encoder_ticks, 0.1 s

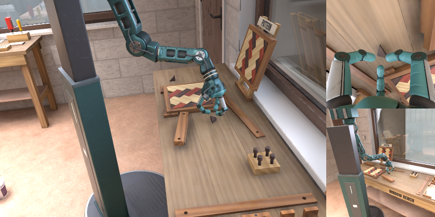R joints 45 9 76 -31 -56 -128, 326 -316 836, 0 0 -100, -6 100 0, 28, tips 0 -22 136, 19 11 136, -19 11 136. Torso joints 824. Base. Camera -354 -1180 1479, 40 78 -48, 86 -50 -10
2563,2148,2910,1698,1407,590,28,0,-22,136,19,11,136,-19,11,136,824,0,0,2048

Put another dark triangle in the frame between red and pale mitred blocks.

2570,2153,2872,1698,1443,598,28,0,-22,136,19,11,136,-20,11,136,824,0,0,2048
